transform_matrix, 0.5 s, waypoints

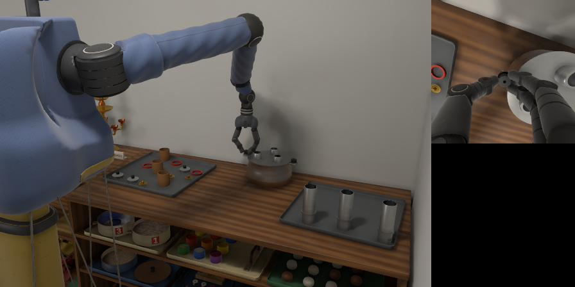R 936 -320 138, 1 0 -100, 28 -96 0, 17, tips 0 -20 177, 15 19 178, -15 19 178. Base. Camera -838 -1066 823, 84 43 -32, 46 -89 -1
matrix: 0.959 0.282 0.011 0.936 0.282 -0.959 0.003 -0.320 0.012 0.000 -1.000 0.138; gripper: 0.017; thumb: 0.000 -0.020 0.177; index: 0.015 0.019 0.178; middle: -0.015 0.019 0.178
base: 0.000 0.000 0.000

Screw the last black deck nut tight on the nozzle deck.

matrix: 0.890 -0.456 0.009 0.938 -0.456 -0.890 -0.003 -0.321 0.010 -0.002 -1.000 0.137; gripper: 0.000; thumb: 0.000 -0.005 0.170; index: 0.015 0.008 0.173; middle: -0.015 0.008 0.174
